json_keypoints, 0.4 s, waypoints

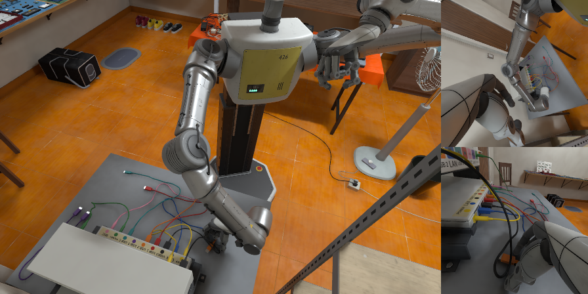R 574 -293 5, 29 -32 -90, -79 -61 -3, 12, tips 16 31 122, 18 71 124, 7 47 80, -11 43 72. L 432 50 558, 52 -2 -85, 11 99 5, 16, tips 16 -28 122, 17 -74 123, 7 -47 80, -11 -43 71. Base. Camera 879 -369 923, -63 17 -76, 21 98 4
{"right": {"points": [539.1, -253.9, 113.3, 586.6, -282.9, 5.8, 561.0, -302.8, 4.7], "thumb": [16.4, 30.6, 122.4], "index": [18.3, 71.1, 123.8], "middle": [7.1, 47.3, 80.3], "ring": [-10.7, 43.3, 71.7]}, "left": {"points": [369.4, 52.2, 660.2, 433.8, 68.1, 558.5, 429.6, 31.9, 556.8], "thumb": [16.0, -27.8, 121.8], "index": [17.5, -73.5, 123.3], "middle": [7.0, -47.3, 80.0], "ring": [-10.8, -43.4, 71.4]}, "base": [0.0, 0.0, 0.000]}

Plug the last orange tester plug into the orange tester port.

{"right": {"points": [541.0, -256.7, 109.2, 588.6, -285.8, 1.7, 563.2, -305.6, 0.7], "thumb": [16.4, 30.2, 122.6], "index": [18.2, 71.1, 123.8], "ring": [-10.7, 43.2, 71.9]}, "left": {"points": [369.1, 52.6, 660.3, 433.4, 68.7, 558.7, 429.2, 32.3, 556.9], "thumb": [15.6, -27.8, 121.8], "index": [17.3, -73.4, 123.2], "middle": [7.0, -47.4, 79.9], "ring": [-10.9, -43.4, 71.5]}}
